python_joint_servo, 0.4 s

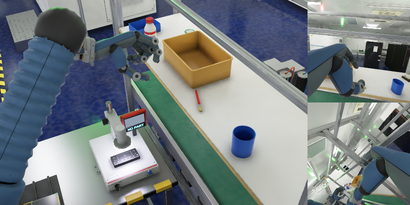R joints 125 55 60 118 76 -14 -68, 615 -13 402, -17 98 -6, 98 18 13, 154, tips 26 -17 196, 37 167 199, 7 168 200, -22 168 194. L joints 135 24 -65 93 -69 88 94, 624 742 226, 56 -51 -66, -83 -38 -41, 31, tips 28 -32 189, 31 -107 178, 11 -70 120, -18 -64 107. Torso joints 496. Camera 261 -196 885, 28 72 -63, 91 -40 -6
right.servo_j([2.181, 0.953, 1.041, 2.053, 1.328, -0.237, -1.182])
right.gripper.move(0.154)
right.move_thumb(0.026, -0.017, 0.196)
right.move_index(0.037, 0.167, 0.199)
right.move_middle(0.007, 0.168, 0.200)
right.move_ring(-0.022, 0.168, 0.194)
left.servo_j([2.362, 0.412, -1.130, 1.617, -1.199, 1.538, 1.638])
left.gripper.move(0.031)
left.move_thumb(0.028, -0.032, 0.189)
left.move_index(0.031, -0.107, 0.178)
left.move_middle(0.011, -0.070, 0.120)
left.move_ring(-0.018, -0.064, 0.107)
torso.move(0.496)

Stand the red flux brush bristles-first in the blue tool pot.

right.servo_j([2.183, 0.954, 1.039, 2.054, 1.325, -0.239, -1.180])
left.servo_j([2.219, 0.366, -1.120, 1.434, -1.218, 1.433, 1.545])
left.gripper.move(0.021)
left.move_thumb(0.029, -0.038, 0.182)
left.move_index(0.031, -0.104, 0.177)
left.move_ring(-0.019, -0.064, 0.106)
